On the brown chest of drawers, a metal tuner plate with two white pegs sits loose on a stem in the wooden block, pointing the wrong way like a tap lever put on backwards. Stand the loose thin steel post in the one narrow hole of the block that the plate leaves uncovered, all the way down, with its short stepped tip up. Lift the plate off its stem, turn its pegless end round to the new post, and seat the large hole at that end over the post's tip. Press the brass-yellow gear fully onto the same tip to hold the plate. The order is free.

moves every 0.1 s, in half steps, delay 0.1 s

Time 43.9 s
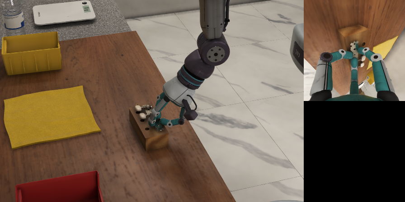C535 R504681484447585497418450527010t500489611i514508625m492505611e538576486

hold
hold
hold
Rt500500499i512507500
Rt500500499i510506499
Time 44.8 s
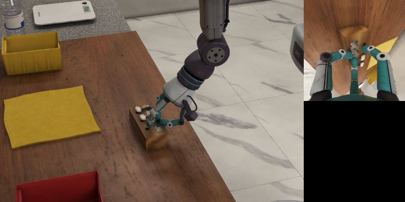C535 R504681484447585497418450526018t500490611i523513624m492505611e538576486

Ri498499501
R501500502500500500500
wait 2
R502498503
R503496505
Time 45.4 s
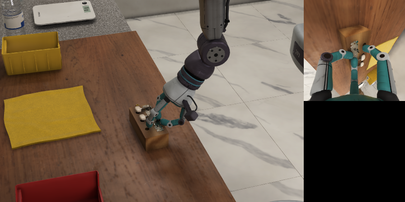C535 R504681484447585497418450526018t500490611i524514625m492505611e538576486

R505492504
R504488502i501500499
R504482500
R503478498500498500500
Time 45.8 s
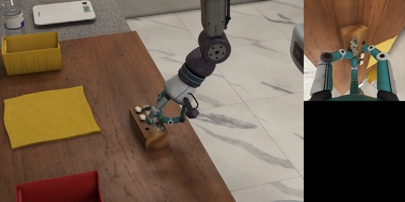C535 R505679485447585497418450526018t500490611i524514625m492505611e539574486

R504476495i501500499
R504478495500498500500
R502486496
hold
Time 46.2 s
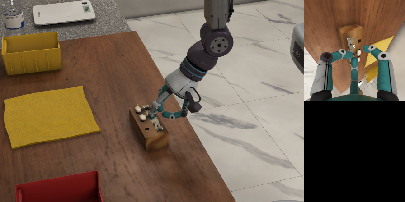C535 R506675484447585496417450525018t500490611i524514623m492505611e541570486

hold
hold
R495500515501502495500t500497500i502501488m496502500
R487500530502506487500
R477502552501512478500i502501490
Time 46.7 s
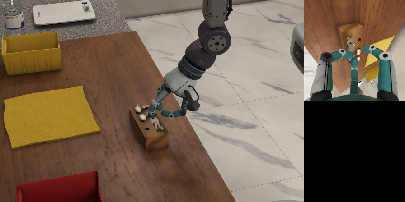C535 R505675485450586497416452526020t500488611i524514618m491505611e541569486

R466504573501516469500i496498496
R460504587501518462500i488493499
R460506595499518462500i489494499
R465512587499516466500i494496500
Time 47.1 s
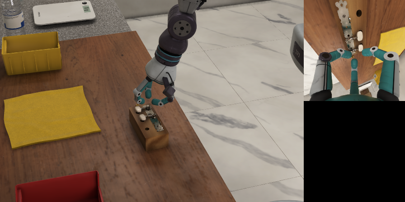C535 R498676500471596503411472536019t500487611i519511612m488507611e541570494

R471518574497512471500t500505497i497498496m506497496
R480524553497510479500t500500499i497498500m500500499
R487528538498506485500t500502498i495497497m504498497
R492524523498504492500t500504497i491495495m507496495
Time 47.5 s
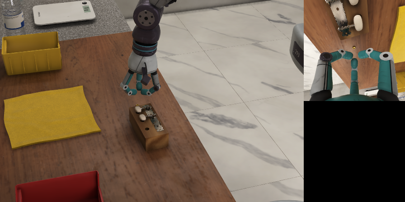C535 R493681514491600502411491544012t500488610i513507610m491505609e537583505

R496516514500502496500t500498501i499499501m498501502
R499508505
Rt500496503
hold
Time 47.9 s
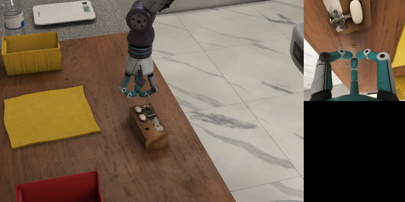C535 R492684516494600501411494545011t500487610i510506610m490505610e536587506

hold
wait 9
R502504499
R502514499
R500524500
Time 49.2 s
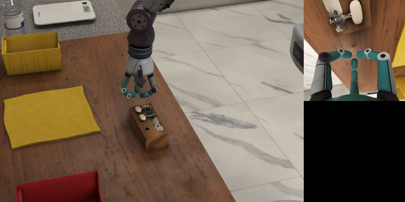C535 R492684516493600502411493545013t500487611i511507611m489506611e536587506

R501528502
R501524502
R501518502
R500512500
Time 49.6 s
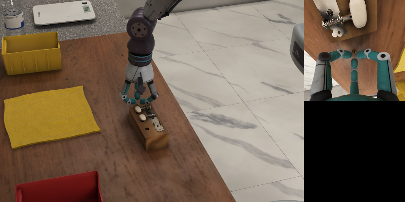C535 R492689516494600501411494545013t500487611i511507611m489506611e535592506

R502510499
R502508499
R503506501
R501504502
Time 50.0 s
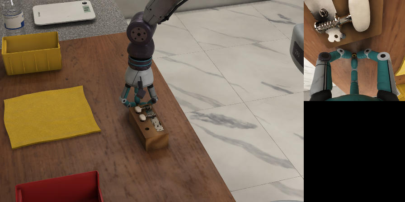C535 R492692516493600501411493545013t500487611i511507611m489506611e535594506

R501504502
hold
hold
Rt500505500i496498500m504497500
R500504500
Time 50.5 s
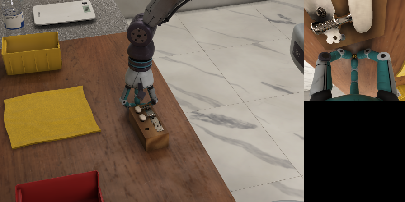C535 R492693516493600502411493545013t500487611i511507611m489506611e534595506

Ri496498500m505497500
R503504501t500499501i499500500m501500500
Rt500501499i497498497m503498497
R503506501t500502498i495497496m504498496
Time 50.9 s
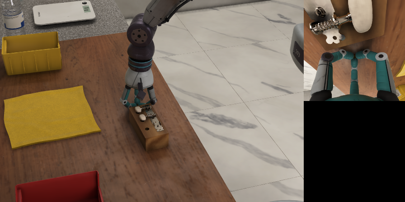C535 R492693516493600502411493545006t500491610i509505611m492505611e534595506

hold
Rm504498498
Ri496498498
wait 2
R500500500
R500498500
R501492502
R503482501
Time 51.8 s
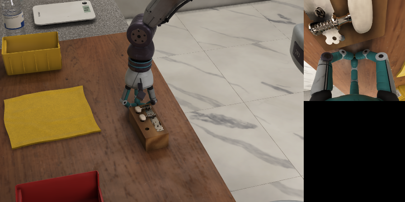C535 R492693516493600502411493545006t500491610i508505610m492505610e534595506

R502472499
R502460496
R506448490500498500500
R510440478500494500500
